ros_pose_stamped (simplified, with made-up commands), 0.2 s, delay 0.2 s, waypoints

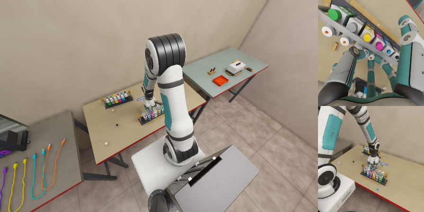R 472 -60 104, 0 0 -100, 32 95 0, 13, tips 0 -13 146, 90 -29 145, 9 12 146, -9 12 146, -94 -31 144. Base. Camera 3 148 861, 49 -31 -82, -53 -85 0
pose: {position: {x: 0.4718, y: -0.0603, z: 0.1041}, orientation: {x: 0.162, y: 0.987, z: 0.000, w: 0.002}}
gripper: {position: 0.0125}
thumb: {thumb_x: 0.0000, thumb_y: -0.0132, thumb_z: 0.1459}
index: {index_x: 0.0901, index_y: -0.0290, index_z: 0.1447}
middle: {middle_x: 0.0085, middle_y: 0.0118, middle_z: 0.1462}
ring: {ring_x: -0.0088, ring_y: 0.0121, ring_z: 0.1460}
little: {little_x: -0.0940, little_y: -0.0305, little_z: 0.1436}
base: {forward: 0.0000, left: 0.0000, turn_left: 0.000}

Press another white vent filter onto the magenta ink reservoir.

pose: {position: {x: 0.4713, y: -0.0601, z: 0.1030}, orientation: {x: 0.160, y: 0.987, z: 0.000, w: 0.000}}
gripper: {position: 0.0004}
thumb: {thumb_x: 0.0000, thumb_y: 0.0026, thumb_z: 0.1360}
index: {index_x: 0.0898, index_y: -0.0288, index_z: 0.1449}
middle: {middle_x: -0.0007, middle_y: -0.0005, middle_z: 0.1372}
ring: {ring_x: -0.0003, ring_y: 0.0000, ring_z: 0.1379}
little: {little_x: -0.0939, little_y: -0.0305, little_z: 0.1436}
base: {forward: -0.0006, left: 0.0001, turn_left: 0.000}
